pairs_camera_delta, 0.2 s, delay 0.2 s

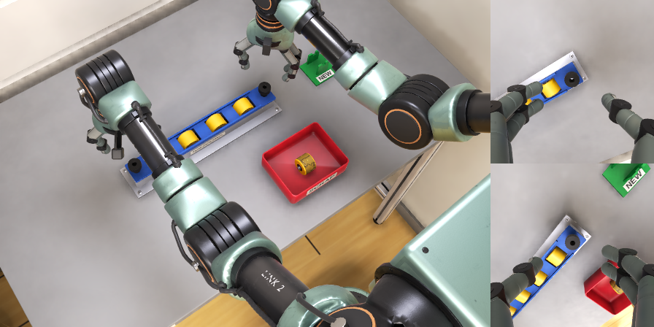R 44 -199 1181, -3 44 90, 98 19 -6, 70, tips 0 -44 146, 12 43 146, -12 43 147. L -223 -31 1093, -3 43 90, -100 1 -4, 70, tips 0 44 146, 12 -43 147, -12 -43 147. Base. Camera 1127, 3 -43 -90

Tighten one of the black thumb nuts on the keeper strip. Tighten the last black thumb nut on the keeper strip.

done
